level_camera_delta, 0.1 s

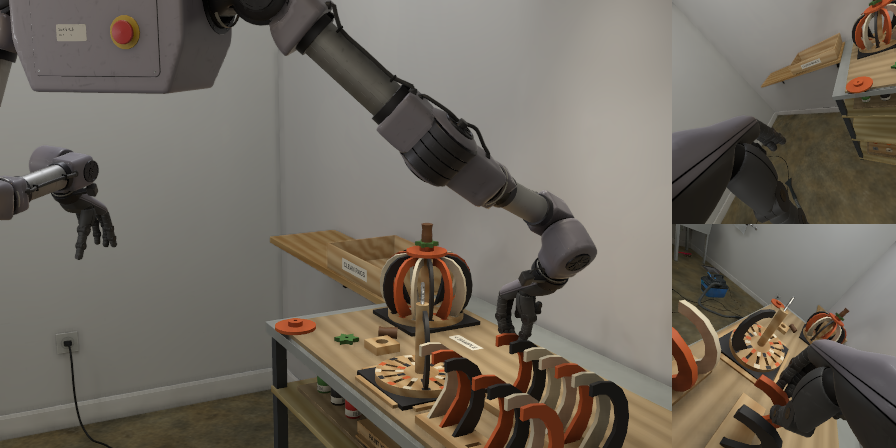R 328 535 1469, -2 100 2, -46 -3 89, 18, tips 15 30 124, 22 63 125, 5 63 126, -11 40 66, -27 38 59. L -526 438 1773, 0 100 0, -29 0 -96, 96, tips 15 12 123, 26 -105 124, 5 -106 125, -16 -106 122, -40 -102 103. Base. Camera 697, 0 21 98, 100 0 0

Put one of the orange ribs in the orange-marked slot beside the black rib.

R500501500500500499499t500501500i500500500m500500500r500500499l500500500 L500500500500500500500 B500500500
